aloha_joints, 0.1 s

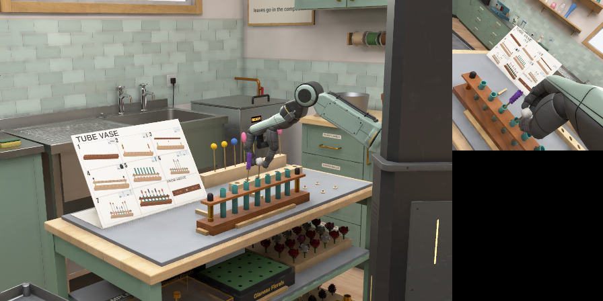R joints -61 -11 130 -1 -75 2, 272 381 186, 5 10 -99, 50 86 12, 18, tips 19 38 148, 30 76 150, 8 74 150, -13 50 70. Torso joints 812. Base. Camera -1382 484 592, 98 0 -22, 0 -100 -1
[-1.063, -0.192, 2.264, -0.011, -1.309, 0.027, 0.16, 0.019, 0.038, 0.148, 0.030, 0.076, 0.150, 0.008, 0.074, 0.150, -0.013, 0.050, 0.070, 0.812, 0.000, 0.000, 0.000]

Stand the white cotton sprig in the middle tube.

[-1.063, -0.192, 2.264, -0.011, -1.309, 0.027, 0.17, 0.019, 0.037, 0.148, 0.030, 0.077, 0.149, 0.008, 0.075, 0.150, -0.013, 0.050, 0.070, 0.812, 0.000, 0.000, 0.000]
